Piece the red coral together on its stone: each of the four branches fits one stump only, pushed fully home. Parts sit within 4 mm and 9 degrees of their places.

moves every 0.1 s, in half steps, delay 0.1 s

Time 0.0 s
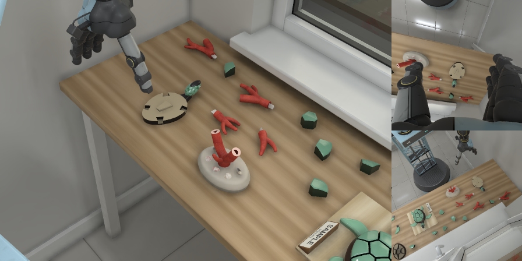C545 R455674471500600499422500562152t500408676i530590678m500590678r470590678e455525388

hold
Ri500503499r500503499
Ri500513494r500513494
Ri500521490r500521490
Ri500528482r500528482
Ri500521485r500521485
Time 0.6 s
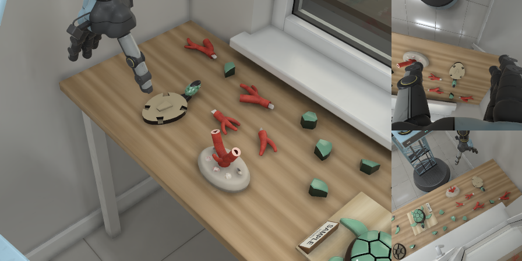C545 R455674471500600499422500562152t500408676i530611668m500590678r470611668e455525388

Ri500512490r500512490
hold
Ri500508494r500508494
Ri500507494r500507494
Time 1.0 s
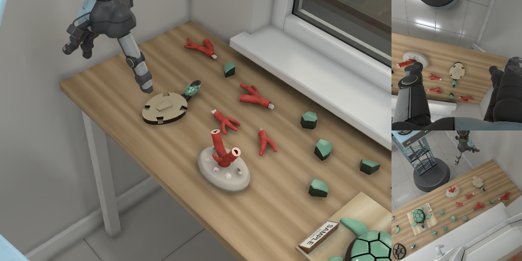C545 R455674471500600499422500562152t500407676i530619662m500590678r470619662e455525388

Ri500505496r500505496 B505500500
Ri500503497r500503497 B517500500
B534500500
Ri500502498r500502498 B548500500
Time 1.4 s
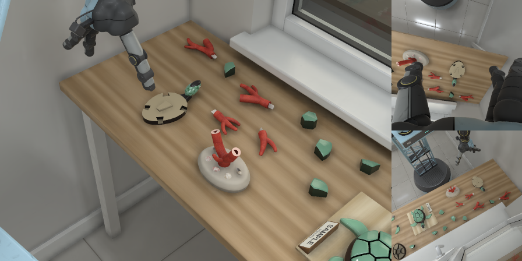C545 R459674476500600500422500562152t500407676i530622659m500590678r470622659e459525393

B555500500
B556500499
B550500499
B538500500
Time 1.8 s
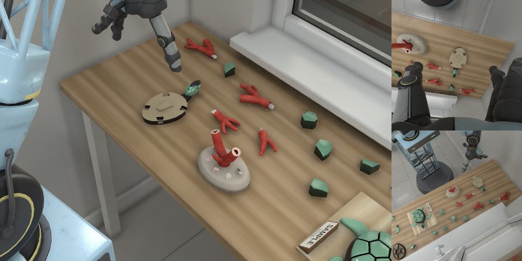C545 R473675494500600499422500562152t500407676i530623659m500590678r470623659e473525410

B521500500
hold
hold
hold
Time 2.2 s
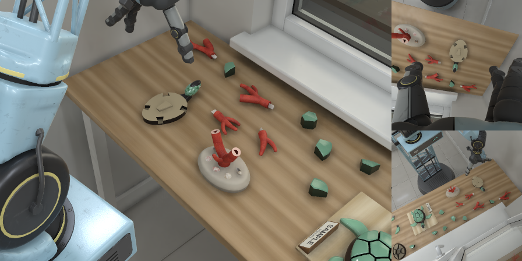C545 R476674497500600499422500562152t500407676i530623659m500590678r470623659e476525414

hold
R506500495t500502500i500502498m500498500r500502498
R509498490500498500500t500505500m500495500
R513500485500494500500t500509500m500492500
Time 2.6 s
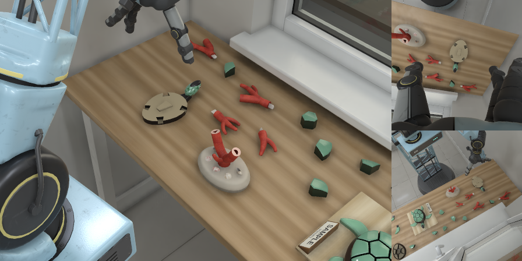C545 R477674497500600499422500562152t500410676i530622659m500588678r470622659e477525413

R515502484500492500500t500510500m500490500
R518504483500488500500t500510499m500489499
R520504481500484500500t500509499m500489499
R523506480500478500500t500507500m500490500
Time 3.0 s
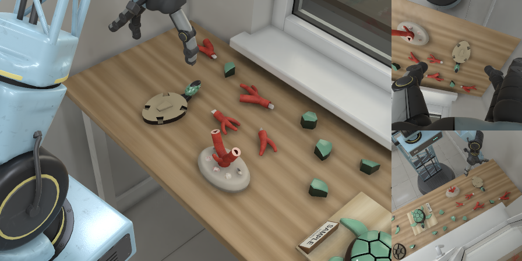C545 R481675493500600499417500555130t500421676i530622659m500574678r470622659e479524411

R525508480500476500500t500506500m500490500
R527510479500474500500t500506500m500489500
R529512475500474500500t500507500m500488500
R527512473500474500500t500508500m500488500
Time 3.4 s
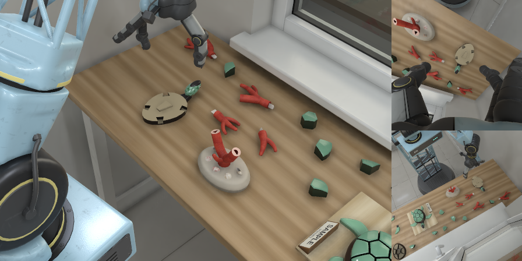C545 R486677489500600499408500539110t500428676i530622659m500562678r470622659e483525408

R527512473500474500500t500508499m500488500
R527514473500474500500t500509500m500488500
R527516473500474500500t500509500m500488500
R528516471500474500500t500509500m500488500
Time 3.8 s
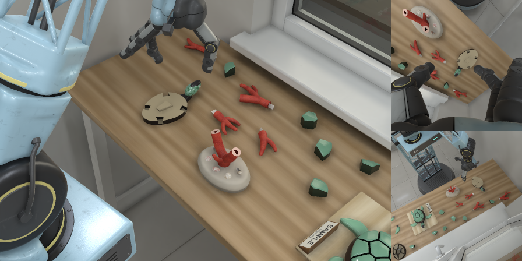C545 R491680483500600500402500522088t500437676i530622659m500548678r470622659e488525405

R530516472501472498500t500509500m500488500
R530518472501474498500t500510500m500488500
R526518470500474500500t500510500m500488500
R526518470500474500500t500510500m500495500
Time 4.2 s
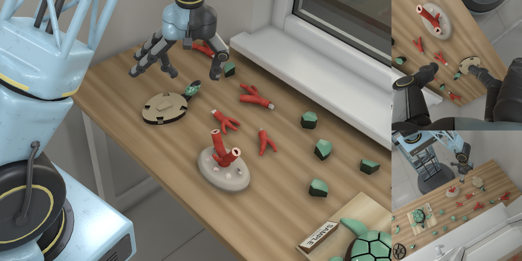C545 R497683478500600500400500503064t500447676i530622659m500534678r470622659e493526402

R528518469498474499500t500511500m500495500
R526518470498474499500t500511500m500497500
R525518472500474500500t500512500
R526518470500474500500t500512500
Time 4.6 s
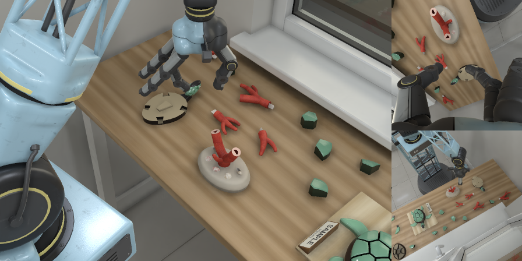C545 R502687472500600499401500484047t500459676i530622659m500529678r470622659e498528399

R524520470500472500500t500503499i500502498m500494499r500502498
R522520471500472500500t500512497i500499500m500480494r500499500
R521520473500474500500t500502500i500503497m500501500r500503497
R521520473500474500500t500502500m500502501
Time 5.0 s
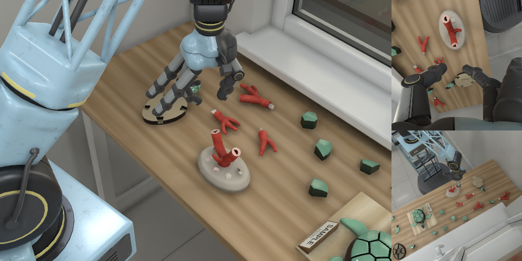C545 R507691466500600499406500465026t500469675i530619662m500517675r470619662e503530396

R520522475500474500500t500501501i500505496m500511503r500505496
R516522476500474500500i500505496r500505496
R513520477500474500500i500505496r500505496
R512520481500476500500i500502498r500502498
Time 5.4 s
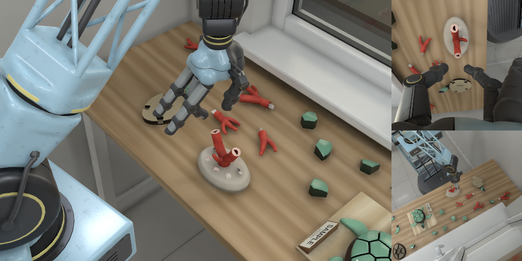C545 R510695461500600500414500448035t500469676i530624658m500528678r470624658e508532394

R511520485500480500500
R509520486500484500500
R507518490501488498500
R507518492501492498500
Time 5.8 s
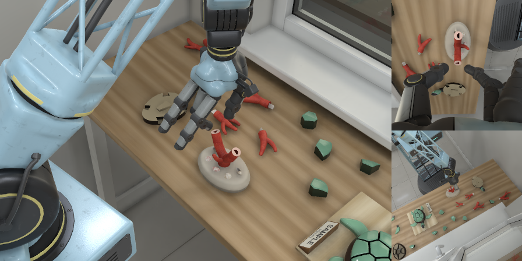C545 R513700458500600500421500438035t500469676i530624657m500528678r470624657e511534393

R504518493500494500500
R504518493
R504516495500498500500
R501514498
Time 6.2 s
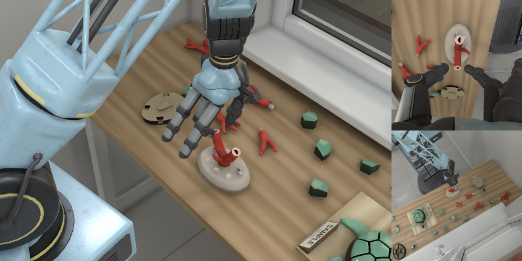C545 R514703457500600500423500436035t500469676i530624657m500528678r470624657e513536394

R498510499
R500506500
hold
hold
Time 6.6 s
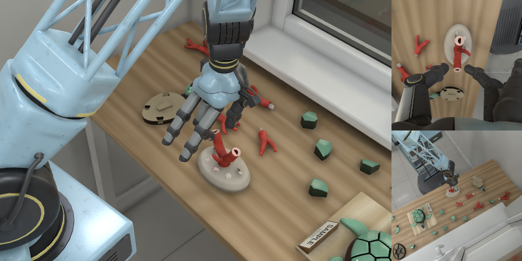C545 R513705457500600500423500436035t500469676i530624657m500528678r470624657e513537395

hold
R499504497500502500500
R497512497
R494520498
R494526500
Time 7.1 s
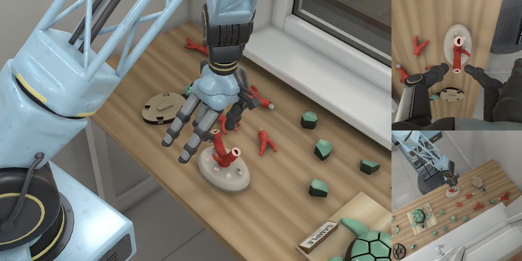C545 R513707456500600500423500437035t500469676i530624657m500528678r470624657e514538397

R496532501500502500500
R498536499
R500534500
R500530500
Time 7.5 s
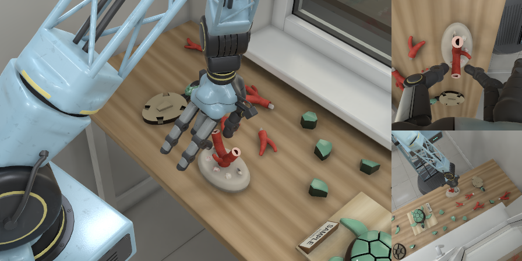C545 R512714456500600500422500437035t500469676i530624657m500528678r470625657e515542402

R500524500
R500516500
R500506500
hold
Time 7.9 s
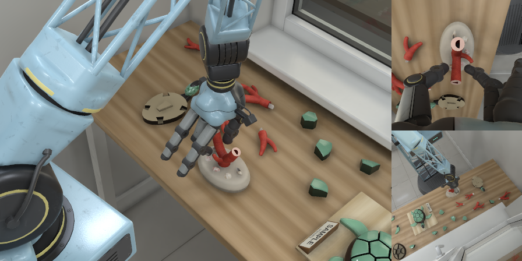C545 R512717456500600500422500437035t500469676i530624657m500528678r470625657e515544405

R500500500
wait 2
Rt500503500m500497500
Rt500505500m500495500
hold
Rt500505500m500495500
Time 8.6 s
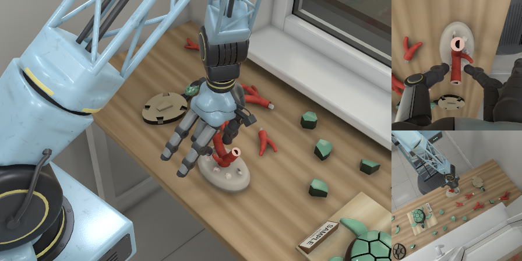C545 R512717456500600500422500437030t500472676i530624657m500525678r470625657e515544405

Rt500504500m500495500
Rt500504500m500495500
Rt500504500m500495500
Rt500504500m500495500
